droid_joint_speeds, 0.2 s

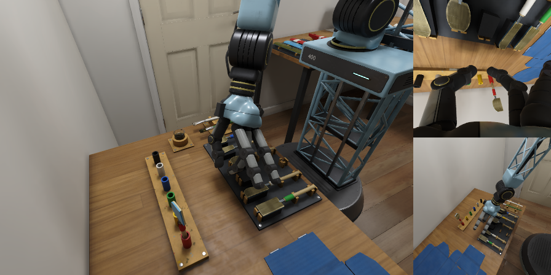R joints 5 35 23 123 -31 -1 -61, 684 211 101, 37 30 -88, -27 94 21, 21, tips 0 -24 176, 30 125 157, 0 21 178, -30 125 157. Torso joints 491. Camera 861 539 495, -28 -72 -64, -92 40 -4

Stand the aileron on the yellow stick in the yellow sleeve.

[0.57, 0.11, 0.59, -0.09, 0.18, 0.74, -0.24, 0.86, 0.000, 0.000, 0.000, 0.000, 0.000, 0.000, 0.000, 0.000, 0.000, 0.000, 0.000, 0.000, 0.000]
